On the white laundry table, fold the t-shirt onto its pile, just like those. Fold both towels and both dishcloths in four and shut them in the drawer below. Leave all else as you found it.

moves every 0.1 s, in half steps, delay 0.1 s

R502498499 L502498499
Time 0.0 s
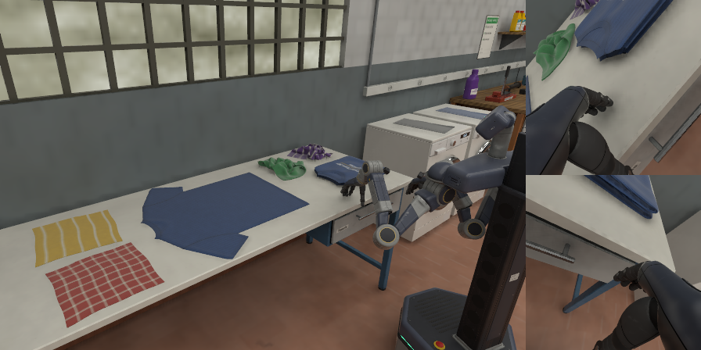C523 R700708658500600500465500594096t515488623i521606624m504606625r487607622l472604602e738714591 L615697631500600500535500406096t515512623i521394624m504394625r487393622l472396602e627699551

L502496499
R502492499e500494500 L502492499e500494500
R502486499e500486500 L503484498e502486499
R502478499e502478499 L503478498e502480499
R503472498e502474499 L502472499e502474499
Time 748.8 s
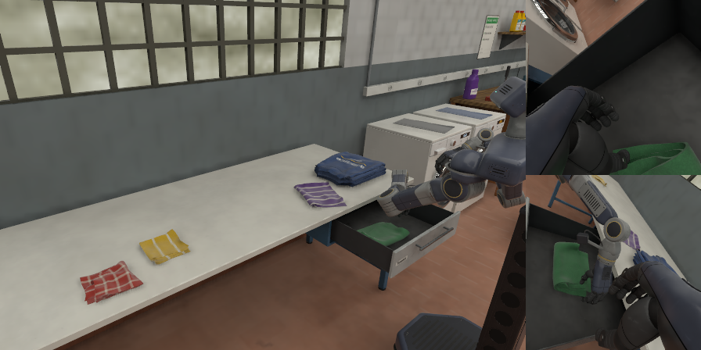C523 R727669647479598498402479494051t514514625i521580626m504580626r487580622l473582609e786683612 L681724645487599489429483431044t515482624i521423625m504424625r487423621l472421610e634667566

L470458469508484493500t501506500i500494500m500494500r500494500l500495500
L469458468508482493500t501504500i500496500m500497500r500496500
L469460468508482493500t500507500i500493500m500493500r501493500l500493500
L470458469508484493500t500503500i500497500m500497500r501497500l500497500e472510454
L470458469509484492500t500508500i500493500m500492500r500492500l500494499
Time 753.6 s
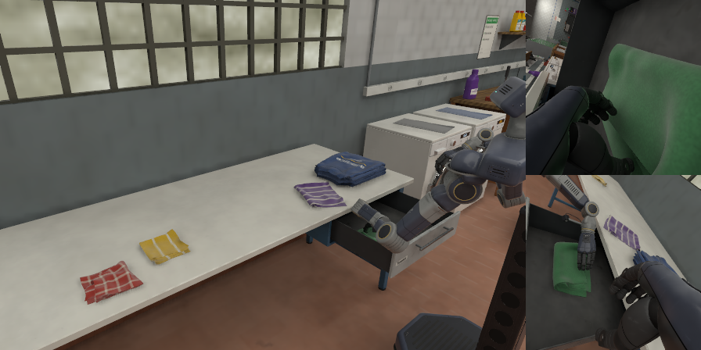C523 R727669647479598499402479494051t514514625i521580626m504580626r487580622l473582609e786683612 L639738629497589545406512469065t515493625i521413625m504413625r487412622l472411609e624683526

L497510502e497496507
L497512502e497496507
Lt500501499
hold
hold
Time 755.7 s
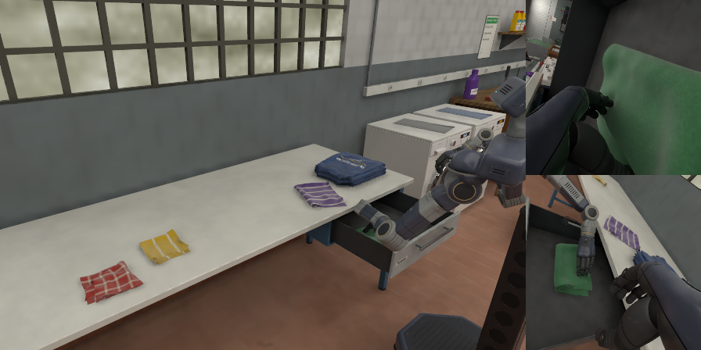C523 R727669647479598499402479494051t514514625i521580626m504580626r487580622l473582609e786683612 L642740630495589544405509470096t514509624i521395625m504400625r487399622l473402605e624683528

Li501497499
L503506498498502501500t504508497i501496498m500496500r500496500l499495497
L505506497
L506504499t504505498
Lt504503499
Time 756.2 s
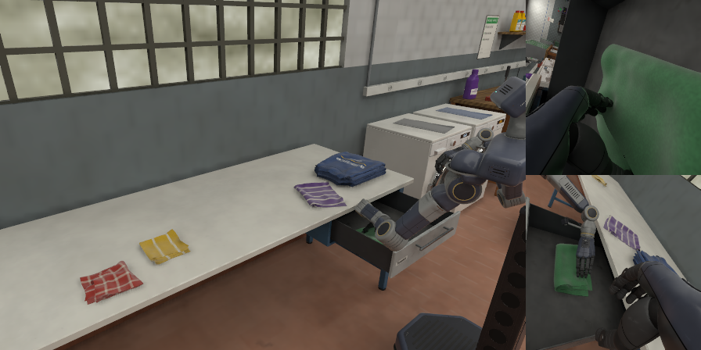C523 R727669647479598499402479494051t514514625i521580626m504580626r487580622l473582609e786683612 L643740631494589545405508471096t516516621i521396625m503396626r487394622l472399604e624683528

Lt503500500m501499500
Lt503499500
hold
Lt502499500i502493497
Lt502498500
hold
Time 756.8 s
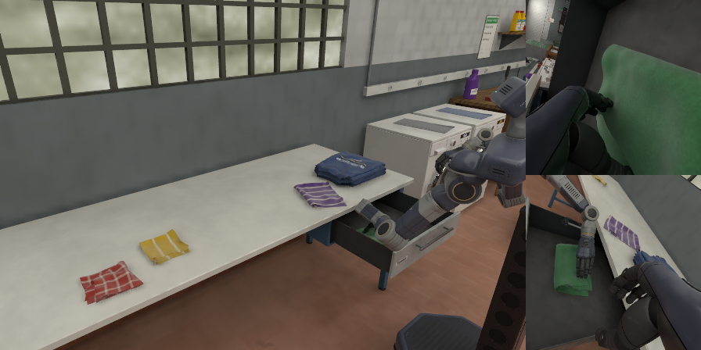C523 R727669647479598499402479494051t514514625i521580626m504580626r487580622l473582609e786683612 L643740631494589545405508471096t517515622i521396625m504395626r487394622l473400604e624683529

Lt501498501
L502504496t500498501
L506498494t500498501
L506490491t502498501
L506484491
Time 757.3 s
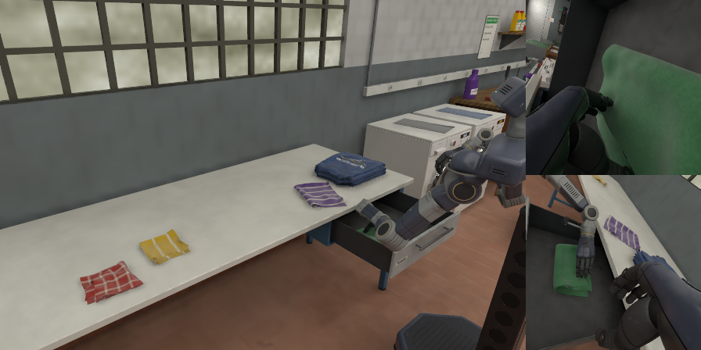C523 R727669647479598499402479494051t514514625i521580626m504580626r487580622l473582609e786683612 L643739630494589544405508471096t516512622i521394624m504394626r487394622l472399604e624683528

L506480491
L506480491t498500501i500497499
L505482490498498501500i499501501m500501500r500501500
L512482477496488500500t498500500e496500474
L519484462491476501500i499503501r500501500l500498499
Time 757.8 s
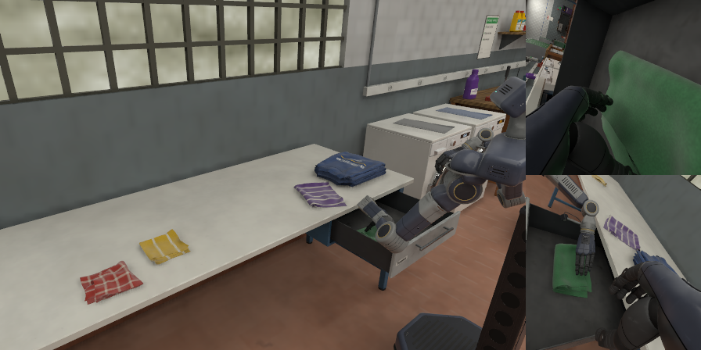C523 R727669647479598499402479494051t514514625i521580626m504580626r487580622l473582609e786683612 L645735628493590543405507469096t516511623i522394624m504395626r487394622l472399604e623683526

L524484455489472502500
L524484455489472502500t499499501i500502501m500501500r500501500
L522486456489470502500
L522488459489472502500
L512498474493484500500
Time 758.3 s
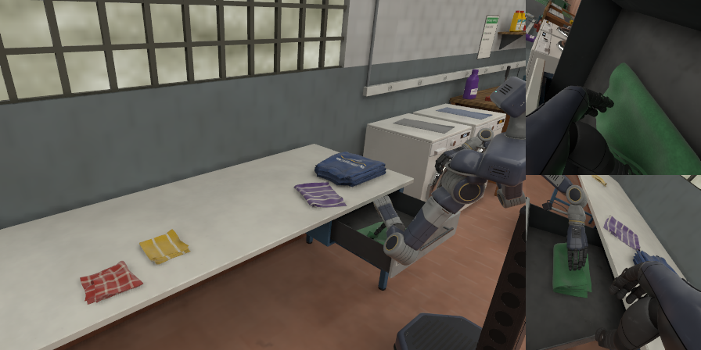C523 R727669647479598499402479494051t514514625i521580626m504580626r487580622l473582609e786683612 L651731616481593531417502444096t515510624i521397625m504396626r487396622l472397603e627687513

L504512491
L501520497
L501520497
L501518497
L500518500
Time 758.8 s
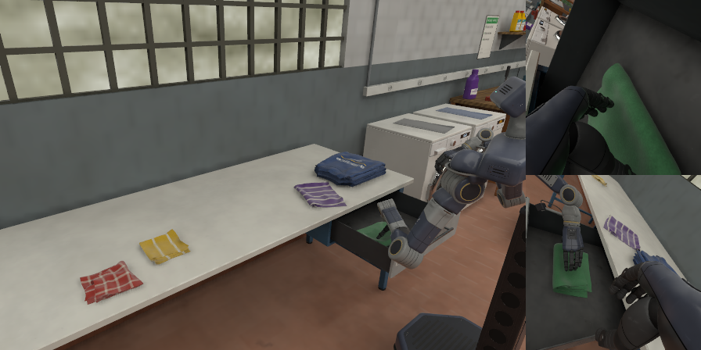C523 R727669647479598499402479494051t514514625i521580626m504580626r487580622l473582609e786683612 L652735614480594528419501441096t515509624i521397625m504396626r487396622l472397603e631689510

L500520500
L499518498
L494510501
L489502505t501500500
L484500508
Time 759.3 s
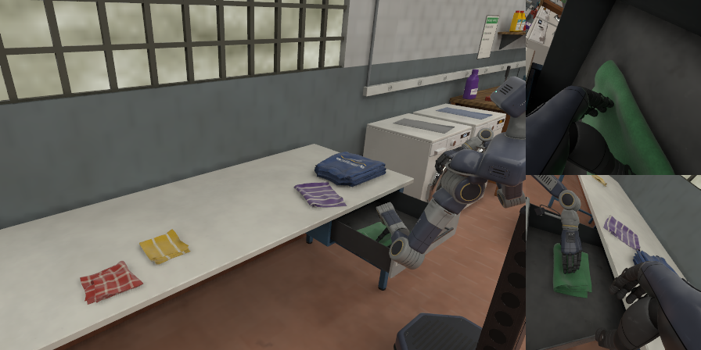C523 R727669647479598499402479494051t514514625i521580626m504580626r487580622l473582609e786683612 L651738614481594528419501441096t515510624i521397625m504396626r487396622l472397603e632689510

L484502508500502500500
L485502507
L485500507i499500500
L485500507
L485500507501502502500
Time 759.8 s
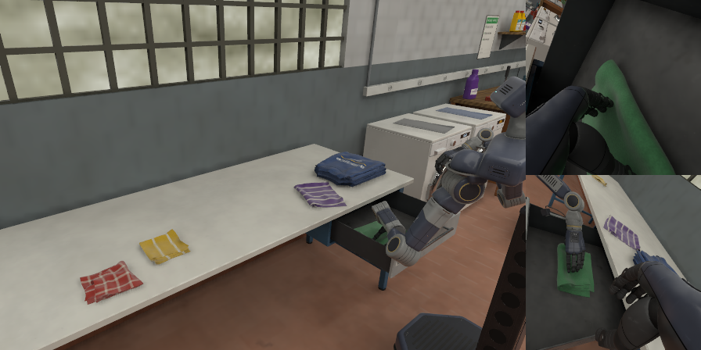C523 R727669647479598499402479494051t514514625i521580626m504580626r487580622l473582609e786683612 L647738616481594528419501442096t515510624i521396625m504396626r487396622l472397603e629688513

L485502507i500501500
L485502507500502500500
L491500505
hold
Li501502501
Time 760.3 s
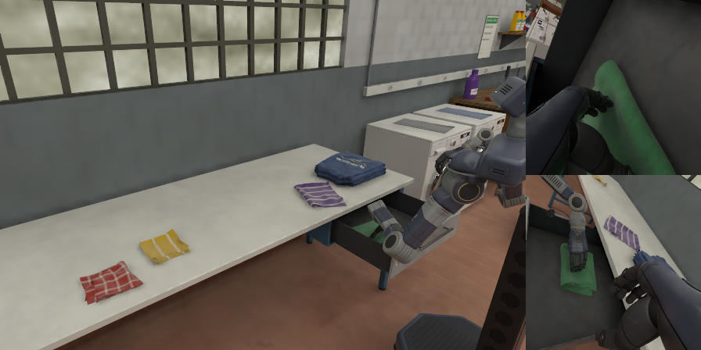C523 R727669647479598499402479494051t514514625i521580626m504580626r487580622l473582609e786683612 L644739618481594528418501443096t515510624i521396625m504396626r487396622l472397603e627687515

hold
hold
L501500502t500499500
L501502509501502502500
L501502513
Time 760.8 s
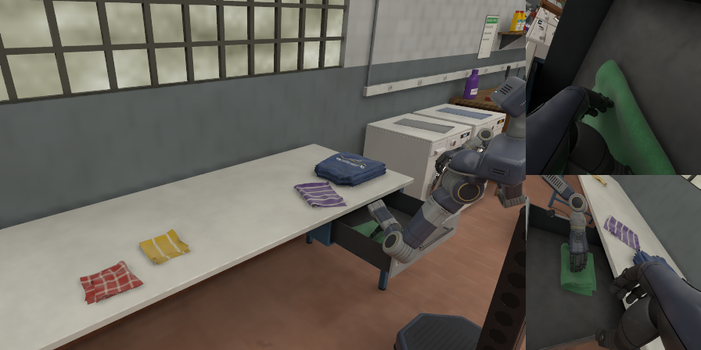C523 R727669647479598499402479494051t514514625i521580626m504580626r487580622l473582609e786683612 L644738619481594529418501443096t515510624i521397625m504396626r487396622l472397603e627686515

L504500514504502502500t499499500
L504500514504504502500
L504502514t500498500
L502502515503502501500t500496500i499500500
L504500514504502502500t501496501
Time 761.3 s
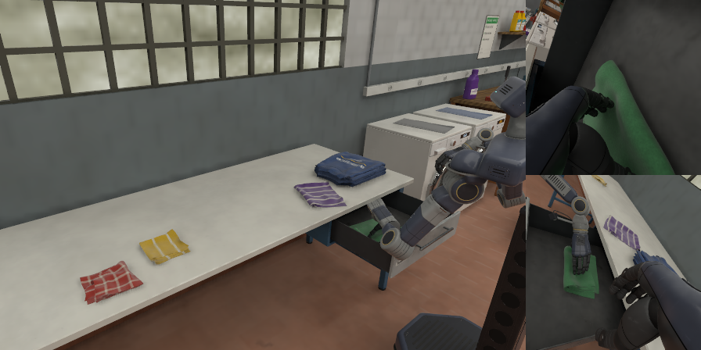C523 R727669647479598499402479494051t514514625i521580626m504580626r487580622l473582609e786683612 L645739623481593531416501445096t515509623i521398625m504396626r487396622l472397603e626686519

L504500514504504502500i500499500
L504500514
L504500514503502501500
L503502512504504502500
L501502509
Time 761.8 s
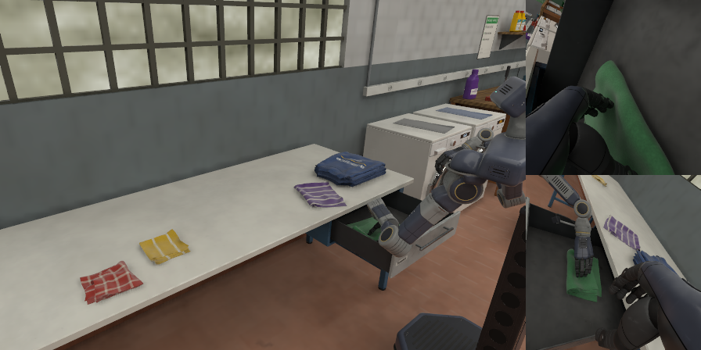C523 R727669647479598499402479494051t514514625i521580626m504580626r487580622l473582609e786683612 L646739627480592534415501447095t515507624i521398625m504396626r487396622l472397603e625685522

L500500504
hold
Li500498500
hold
L502496496e493496500
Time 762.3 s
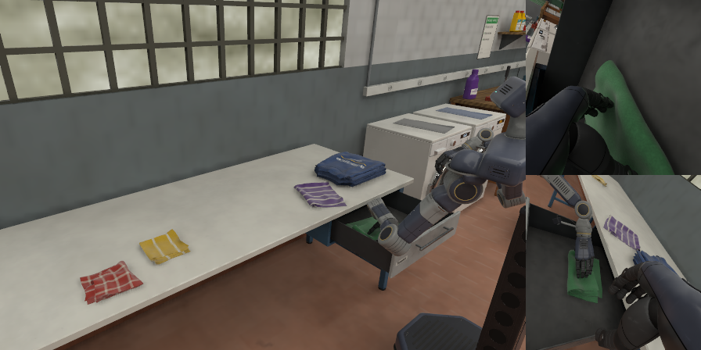C523 R727669647479598499402479494051t514514625i521580626m504580626r487580622l473582609e786683612 L646738629480592535414501448095t515507624i521397625m504396626r487396622l472397603e625684524

L504488495i501499500
L505484492
L505482492t501500500
L505482492t500503500i500501501
L505482492
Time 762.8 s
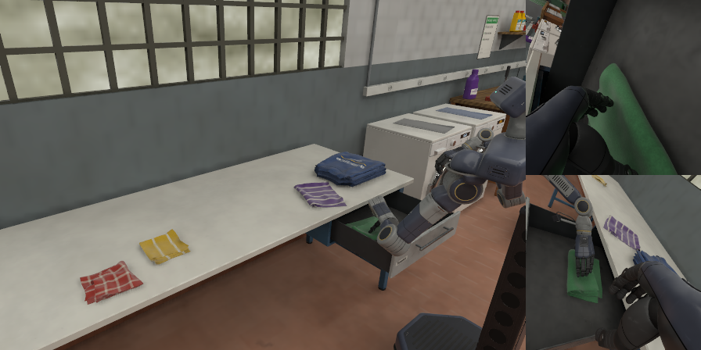C523 R727669647479598499402479494051t514514625i521580626m504580626r487580622l473582609e786683612 L647735627480591535414501448095t516506624i522396625m504396626r487396622l472397603e624684523

L505482492
L503482493t500499501i500502501m500501500r500501500l500501501
L493480488497498499500m500502500r500502500
L479476477493494497500t500498500i500503500m500501499r500501500
L472472473492492495500t500498501i500501501m499500500r500503500l500502501
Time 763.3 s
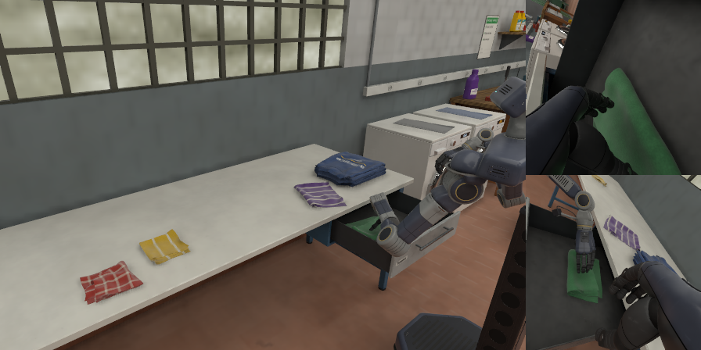C523 R727669647479598499402479494051t514514625i521580626m504580626r487580622l473582609e786683612 L646730625480592533415501447095t515508624i521398626m504397625r487397622l472399604e623683521

L471472471492494495500t500491502i499504501m500502500r500505500l500503502
L471474471492494495500t500497500i500503500m500505500r500504500l500501501
L469474472492492495500t500492501i500505501m500503500r500504500l500503502
L470474474492494495500t499504499i500498499r500501500l500501500
L471474471492494495500t499501500i500499500m500501500r500504500l500504502e483484484
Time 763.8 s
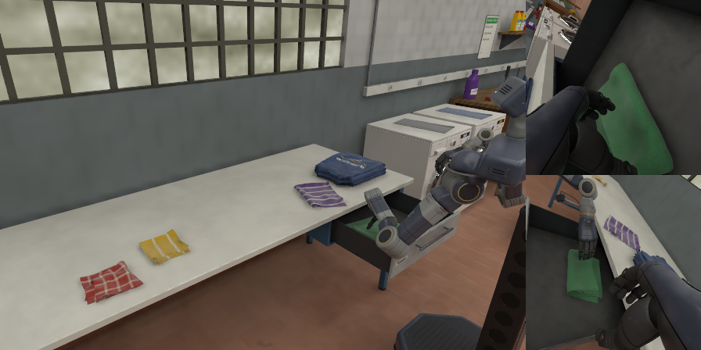C523 R727669647479598499402479494051t514514625i521580626m504580626r487580622l473582609e786683612 L638723617482595525419501441083t516500626i521404626m504401625r487403622l472402606e620682516

L471474471492492495500t500491501i500504501m500505501
L469474472492494495500t500498499i500503499m500505500
L479482480495496496500i500501499m500504500
Lt500503499i500500499
Lt500494501i500503501m500503500
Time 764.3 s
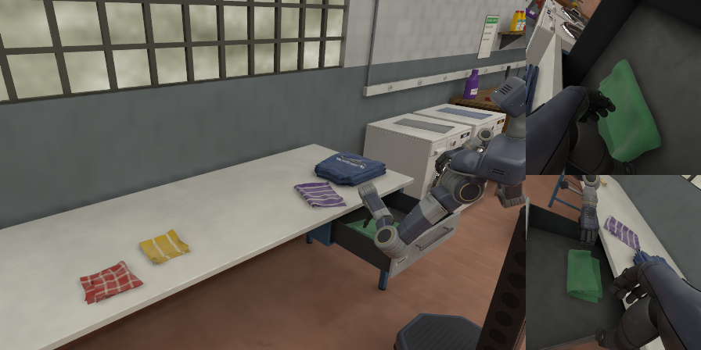C523 R727669647479598499402479494051t514514625i521580626m504580626r487580622l473582609e786683612 L631717611485597519422501437079t515500625i521405625m504406625r487406622l472405607e617678511

Lt500500499i500501500m500501500
Lt500496500i500502500m500501500r500503500l500502501
L500508500506500506500t500501499i500502499m500501500
L502518503516500514500t500494500i500502500m500503500r500504500l500503501
L505522504523500519500t500501500i500500499m500501500r500501500l500501500
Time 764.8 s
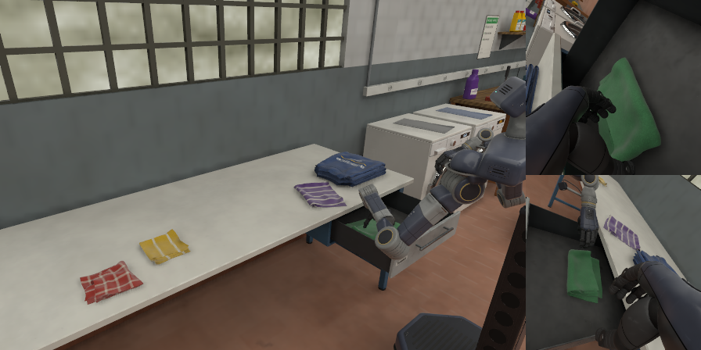C523 R727669647479598499402479494051t514514625i521580626m504580626r487580622l473582609e786683612 L631719611482596522422500437073t515496624i521409625m504408625r487409622l472407608e618679511

L505524504523500519500t500496500i500503500m500501500r500504500l500503501
L505524504523500519500t500489500i500508500m500503500
L505524504523500519500t500496500i500506500m500505500r500504500l500504501e542524470
L502524503523500519500m500505500r500503500e542520470
L503524505523500519500l500501500e543520471
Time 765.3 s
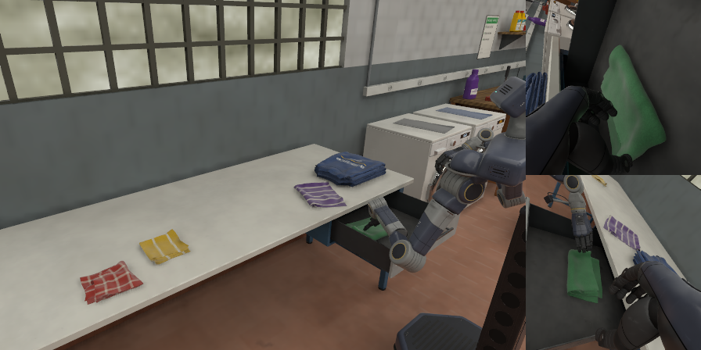C523 R727669647479598499402479494051t514514625i521580626m504580626r487580622l473582609e786683612 L631725613466584542422500437059t515488625i521416625m504413625r487413622l472412609e629687502

L501522506517500513500m500502500l500501500
L497518507
L492514507
L492512507
L494514506
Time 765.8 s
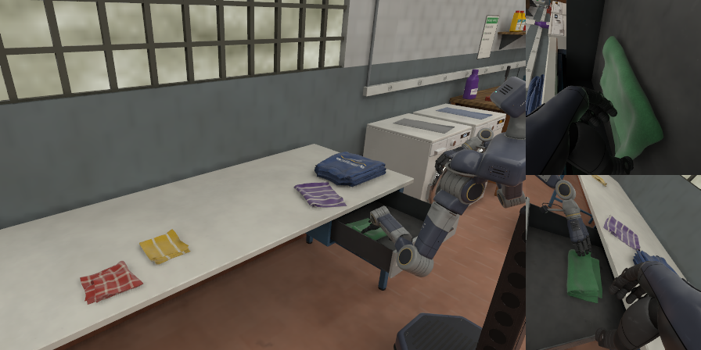C523 R727669647479598499402479494051t514514625i521580626m504580626r487580622l473582609e786683612 L630730616460577550422500437060t515491625i521416625m504416625r488415622l472414609e635689499

L494514506
L492514507
L492514507
L494514506
L492514507
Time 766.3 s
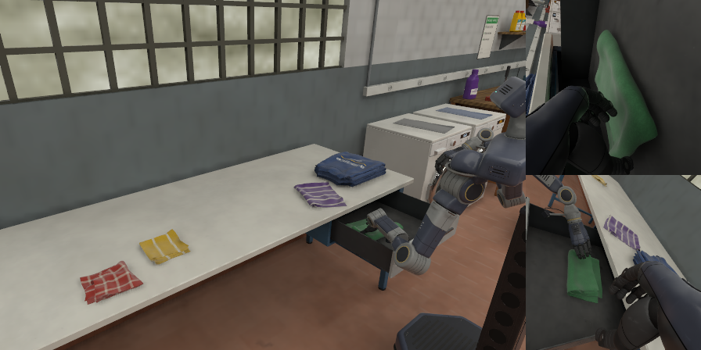C523 R727669647479598499402479494051t514514625i521580626m504580626r487580622l473582609e786683612 L628734618460577550422500437060t515491625i521416625m504416625r488415622l472414609e633689502

L494512509
L494514506
L498510504
hold
hold
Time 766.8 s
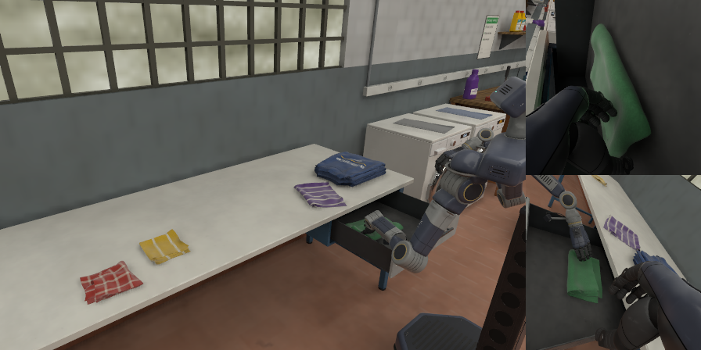C523 R727669647479598499402479494051t514514625i521580626m504580626r487580622l473582609e786683612 L627738620460577550422500437060t515491625i521416625m504416625r488415622l472414609e632689504

Lt500499500i500502501m500502500r500502500l500501500
Lt500498500m500501500r500507500l500506500
Lt500500499i500501500m500501500r500502500l500504500
Lt500498500i500501500m500501500r500505500l500504500
L499500498t500499500r500501500l500499500
Lt500498500i500501500r500503500l500502500
Lt500494500i500503500m500502500r500502500
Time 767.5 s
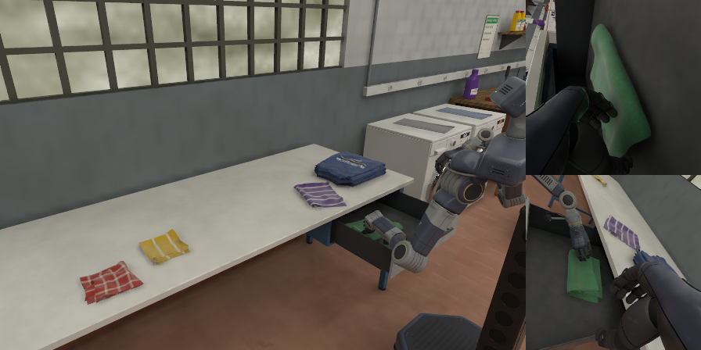C523 R727669647479598499402479494051t514514625i521580626m504580626r487580622l473582609e786683612 L627738620460577550422500437057t515489624i521417626m504418626r488421622l473419609e632689504

Lt500497500i500504500m500504500r500499500l500500499
Lt500496500i500502500m500502500r500502500l500502500
Lt500492499i500505499m500503499r500503500l500503500
Lt500489499i500506499m500503499r500504500
Lt501490498i500507499m500504499r500503500l500503500
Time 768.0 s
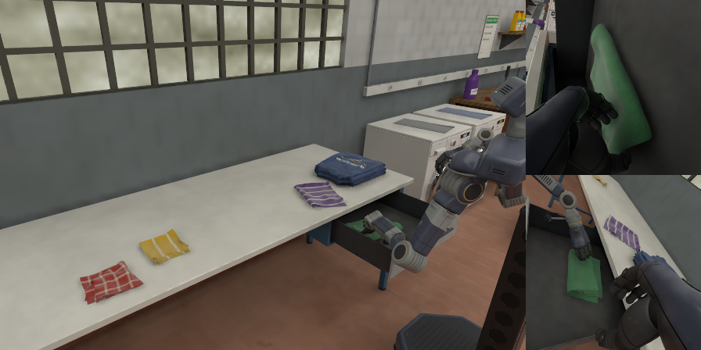C523 R727669647479598499402479494051t514514625i521580626m504580626r487580622l473582609e786683612 L627738620460577550422500437047t515483624i521420625m504421625r488423622l472422609e632689504

Lt501492499i500506500m500505500r500504500l500503500
Lt500494499i500505500r500504500l500504500
Lt500495500i500505500m500504500r500504500l500504500
Lt500496500i500505500m500504500r500504500l500504500
Lt500496500i500505500m500504500r500504500l500504500
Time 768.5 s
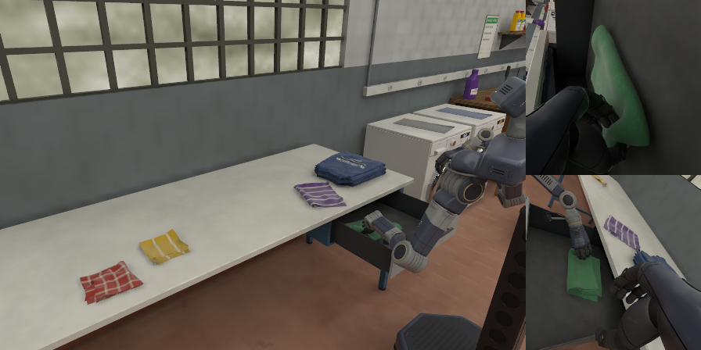C523 R727669647479598499402479494051t514514625i521580626m504580626r487580622l473582609e786683612 L627738620460577550422500437028t516470623i520428625m504427625r488429622l472427609e632689504

Lt500496499i500505499m500504500r500504500l500504500
Lt500496499i500505499m500504500r500504500l500504500
Lt500496499i500505499l500503500
Lm500502500r500502500l500502500
Lt500497500i501503500m500502500r500502500l500502500
